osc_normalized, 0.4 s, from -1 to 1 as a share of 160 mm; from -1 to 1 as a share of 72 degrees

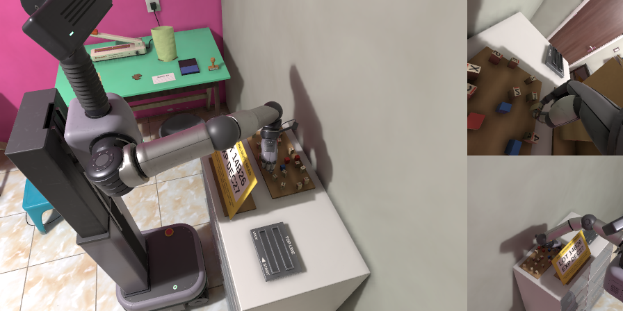R 527 -60 50, 0 0 -100, -35 -94 0, 4, tips 13 26 104, 13 50 105, 5 37 57, -9 34 51. Base. Camera 264 -672 899, 14 63 -76, 97 -23 -2

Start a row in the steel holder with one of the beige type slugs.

[0.134, -0.448, 0.172, 0.001, 0.000, 0.302, 1.00, 0.000, 0.000, 0.000, 0.000, 0.000, 0.000, 0.000, 0.001, -0.011, 0.000, 0.003, -0.012, 0.000, 0.000, 0.000]
